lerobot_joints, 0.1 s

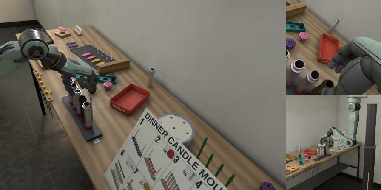R joints 32 -3 119 7 -78 -9, 497 -212 182, 4 -1 -100, 93 -37 4, 48, tips 20 22 149, 31 90 150, 8 90 150, -13 48 80. Torso joints 832. Base. Camera 41 -715 689, 71 35 -61, 51 -85 11
{"j1.pos": 32.3, "j2.pos": -2.9, "j3.pos": 119.3, "j4.pos": 7.0, "j5.pos": -77.5, "j6.pos": -9.4, "grip.pos": 42, "thumb_x.pos": 19.9, "thumb_y.pos": 22.4, "thumb_z.pos": 148.9, "index_x.pos": 30.6, "index_y.pos": 89.6, "index_z.pos": 150.1, "middle_x.pos": 7.7, "middle_y.pos": 89.7, "middle_z.pos": 149.9, "ring_x.pos": -13.3, "ring_y.pos": 48.4, "ring_z.pos": 79.7, "t1.pos": 832.0, "forward.pos": 0.0, "left.pos": 0.0, "turn_left.pos": 0.0}

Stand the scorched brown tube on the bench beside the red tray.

{"j1.pos": 33.0, "j2.pos": -3.3, "j3.pos": 119.2, "j4.pos": 5.7, "j5.pos": -77.6, "j6.pos": -8.4, "grip.pos": 42, "thumb_x.pos": 19.9, "thumb_y.pos": 22.7, "thumb_z.pos": 148.9, "index_x.pos": 30.6, "index_y.pos": 89.3, "index_z.pos": 150.0, "middle_x.pos": 7.7, "middle_y.pos": 89.6, "middle_z.pos": 150.0, "ring_x.pos": -13.3, "ring_y.pos": 48.4, "ring_z.pos": 79.8, "t1.pos": 832.0, "forward.pos": 0.0, "left.pos": 0.0, "turn_left.pos": 0.0}
